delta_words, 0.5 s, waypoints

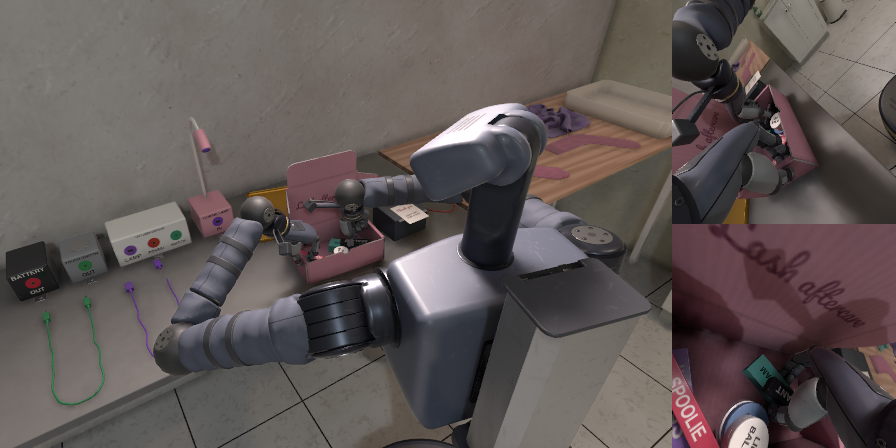R 24 760 963, 9 99 -14, 1 14 99, 36, tips 15 20 124, 24 73 125, 7 69 126, -10 40 58, -22 40 52. L -99 723 851, -8 99 15, -87 0 -49, 5, tips 15 -38 124, 24 -57 126, 6 -58 126, -10 -43 56, -22 -42 51. Base. Camera 1588, -1 58 81, 100 2 0

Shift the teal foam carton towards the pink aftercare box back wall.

R left 1 up 47 near 3 ccw 7 tipleft 1 open 14t500494500i500506500m500510500r500501507l501500505 L right 0 close 5t502481492i498512495m499508497r500500501l501500500 B500500500
